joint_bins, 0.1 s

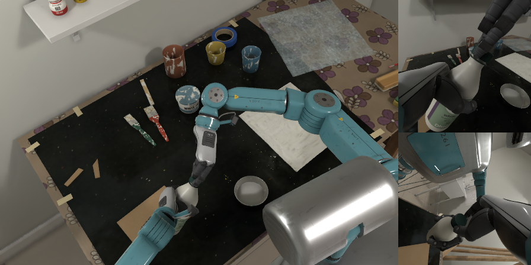R joints 94 18 -76 71 -41 79 75, 475 43 277, 1 56 -83, -83 47 31, 12, tips 21 30 124, 14 70 125, 6 45 63. L joints 83 54 -85 126 52 -47 89, 465 75 176, -12 -59 -80, -99 12 6, 44, tips 15 -16 123, 21 -81 126, 4 -69 125. Torso joints 258. Camera 9 305 1222, 49 -31 -81, -60 -80 -6

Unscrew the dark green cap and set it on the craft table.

128 128 128 128 128 128 128 0 127 128 128 128 128 128 128 128 128 128 128 128 128 128 128 128 79 128 128 128 128 128 128 128 128 128 128
